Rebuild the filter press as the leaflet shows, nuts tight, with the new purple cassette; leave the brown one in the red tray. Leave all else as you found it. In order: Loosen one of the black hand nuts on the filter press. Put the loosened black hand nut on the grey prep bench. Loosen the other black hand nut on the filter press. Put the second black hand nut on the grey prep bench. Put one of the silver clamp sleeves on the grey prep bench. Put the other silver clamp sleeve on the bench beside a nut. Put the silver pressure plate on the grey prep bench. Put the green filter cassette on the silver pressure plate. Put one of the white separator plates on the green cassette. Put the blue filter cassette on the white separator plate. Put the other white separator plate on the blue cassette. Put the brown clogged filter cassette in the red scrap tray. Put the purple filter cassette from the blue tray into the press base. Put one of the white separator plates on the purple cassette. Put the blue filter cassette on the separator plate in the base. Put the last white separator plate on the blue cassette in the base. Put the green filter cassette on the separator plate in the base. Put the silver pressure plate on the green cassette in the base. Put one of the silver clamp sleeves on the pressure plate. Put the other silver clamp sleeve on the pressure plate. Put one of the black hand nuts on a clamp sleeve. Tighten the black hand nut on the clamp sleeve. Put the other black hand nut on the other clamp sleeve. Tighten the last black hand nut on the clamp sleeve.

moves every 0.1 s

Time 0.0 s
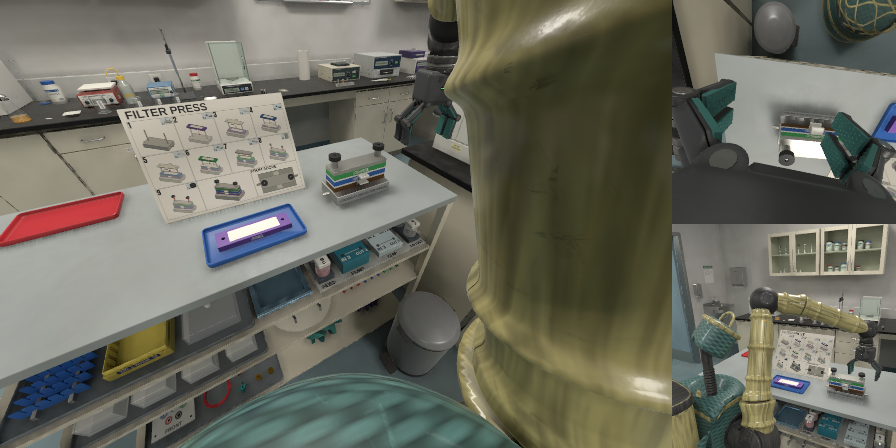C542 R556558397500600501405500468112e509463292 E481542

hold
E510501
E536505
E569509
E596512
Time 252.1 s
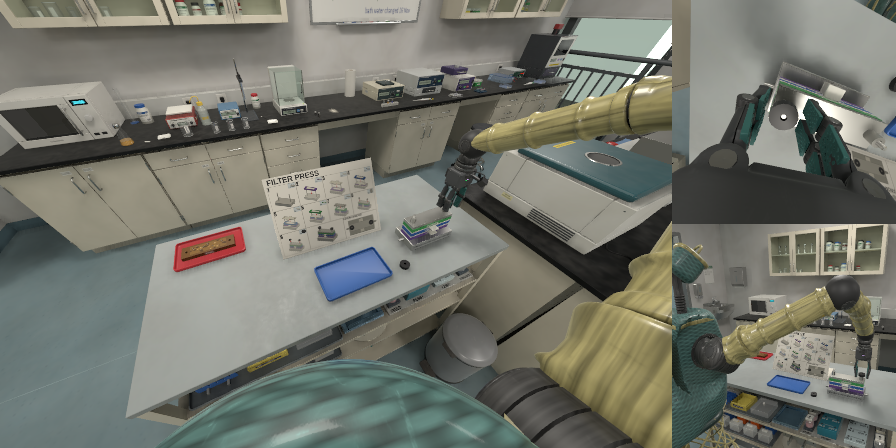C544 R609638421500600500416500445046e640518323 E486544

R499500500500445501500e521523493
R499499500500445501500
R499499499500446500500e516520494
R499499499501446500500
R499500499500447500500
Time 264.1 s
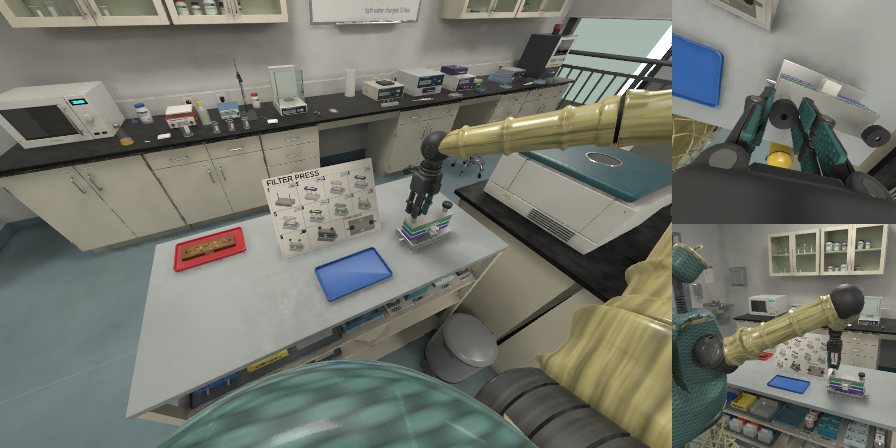C544 R572633407500600500589500546033e645526324 E486544

R499507502
R500510499
R500511499
R499507500e500505503
R499502500
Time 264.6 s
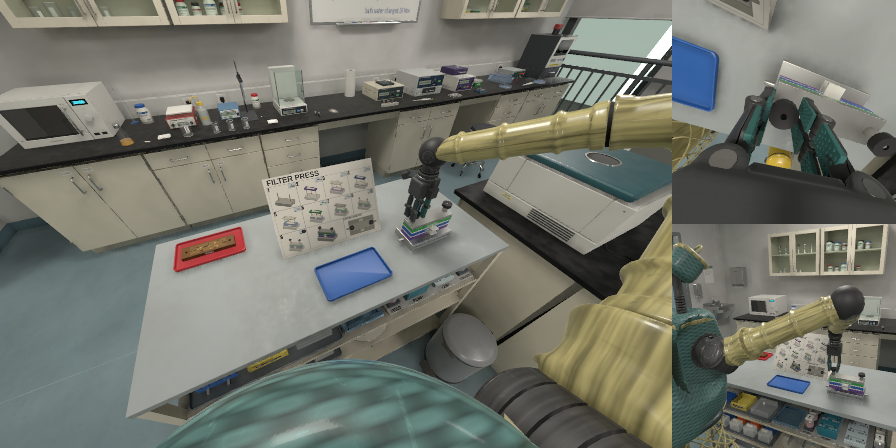C544 R572637407500600500589500546033e644527326 E486544

hold
hold
R499501500500522500500
R499501500500544500500e491488502
R499501500500553500500
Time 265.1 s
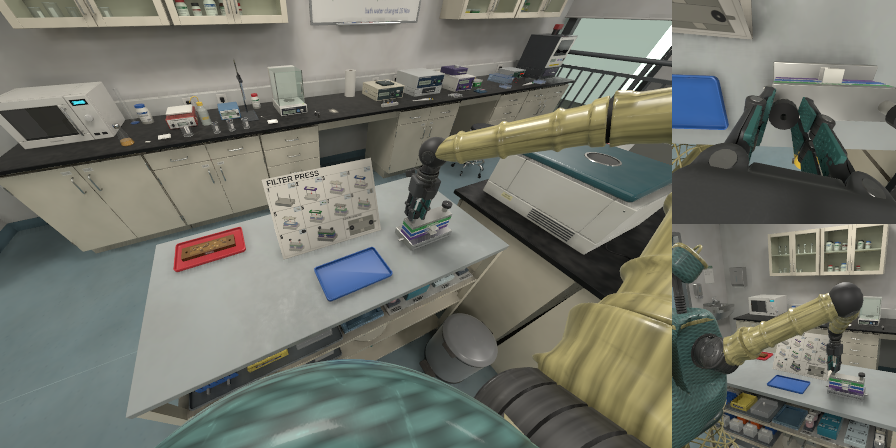C544 R572637407500600500600500506033e642525326 E486544

R499501500500553500500e487483502
R499501500500554500500
R498501500500554499500e483481503
R498501500500555499500
R498501500500556500500
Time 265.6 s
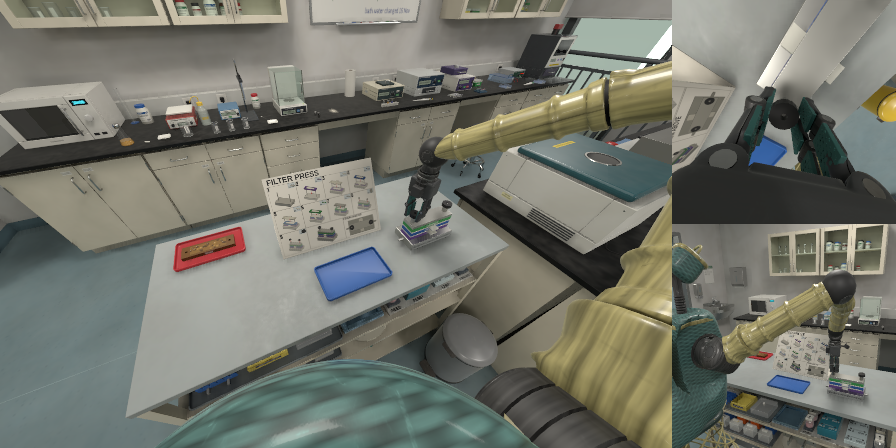C544 R572637407500600500559500419033e634514327 E486544

R498501500500556500500e475476504
R498501500500556500500
R498501500500556500500e470475505
R497501501500557499500
R497501501500557499500e463476507
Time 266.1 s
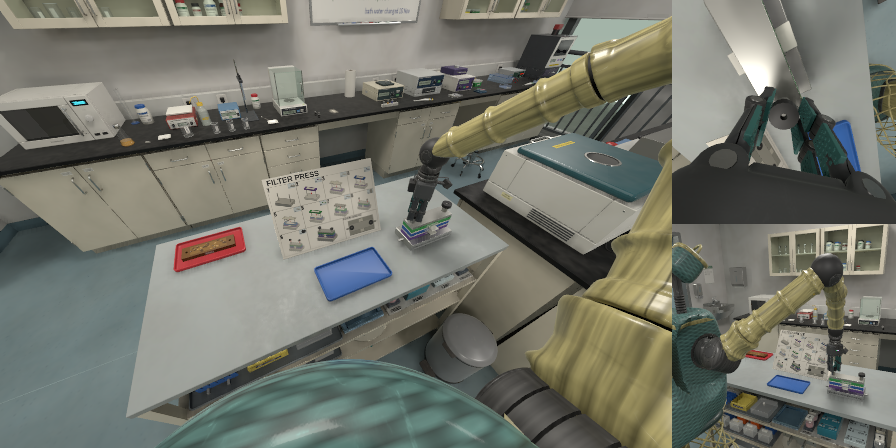C544 R572638407500600500460500408033e619501329 E486544

R497501501500556499500
R498501501500556500500
R498501501500557500500
R498501502500557499500e454481507
R498501502500557499500
